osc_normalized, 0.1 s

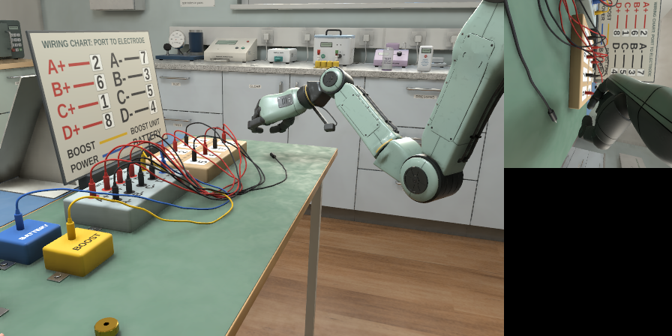R 604 -309 799, 48 -60 -64, 82 57 8, 7, tips 22 38 129, 24 75 131, 8 53 89, -13 49 79. Base. Camera 236 881 1084, 31 -90 -30, -94 -33 1

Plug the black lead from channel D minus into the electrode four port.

[-0.035, -0.013, -0.081, -0.033, -0.003, 0.022, 0.88, 0.000, 0.000, 0.000, 0.000, 0.000, 0.000, 0.000, 0.000, 0.000, 0.000, 0.000, 0.000, 0.000, 0.000, 0.000]
